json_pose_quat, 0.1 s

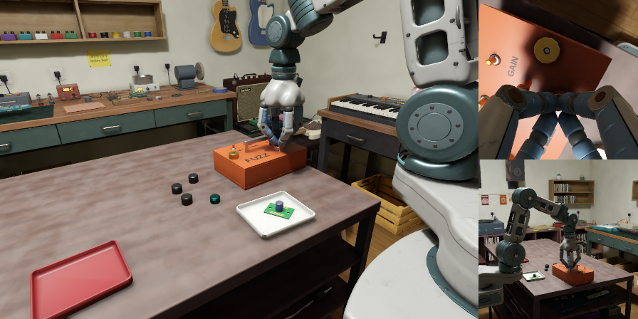R 548 -64 972, 3 0 -100, -93 37 -3, 8, tips 0 -14 157, 13 0 157, 0 13 157, -14 0 157. Base. Camera 29 404 1222, 77 -50 -41, -55 -83 -3
{"arm": {"position": [0.548, -0.064, 0.972], "rotation": [0.014, -0.560, 0.828, -0.010], "gripper": 0.008, "thumb": [0.000, -0.014, 0.157], "index": [0.013, 0.000, 0.157], "middle": [0.000, 0.013, 0.157], "ring": [-0.014, 0.000, 0.157]}, "base": [0.000, 0.000, 0.000]}

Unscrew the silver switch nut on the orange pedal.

{"arm": {"position": [0.547, -0.064, 0.966], "rotation": [0.015, -0.550, 0.835, -0.008], "gripper": 0.013, "thumb": [0.000, -0.014, 0.158], "index": [0.015, 0.000, 0.159], "middle": [0.000, 0.018, 0.159], "ring": [-0.015, 0.000, 0.158]}}
